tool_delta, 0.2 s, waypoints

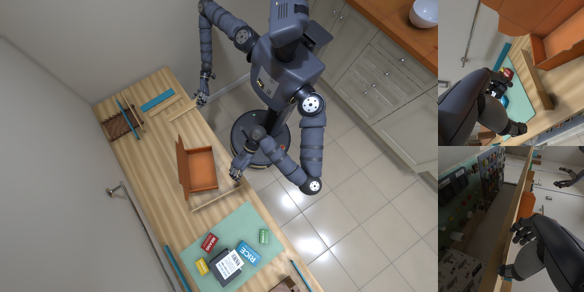R -200 1186 703, -70 50 -52, 56 -8 -83, 60, tips 15 9 125, 20 93 126, 4 75 126, -12 78 122, -28 81 110. L 60 998 200, 17 90 -39, 84 7 54, 75, tips 15 -2 125, 21 -91 125, 4 -92 125, -13 -92 122, -27 -92 108. Base. Camera 1995, -5 95 31, 100 5 0

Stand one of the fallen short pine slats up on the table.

R500500500496500506505t500498500i500495499m501511499r500508500l501506500 L500500500500500500501t500500500i500500500m500500500r500500500l500499499 B500500500
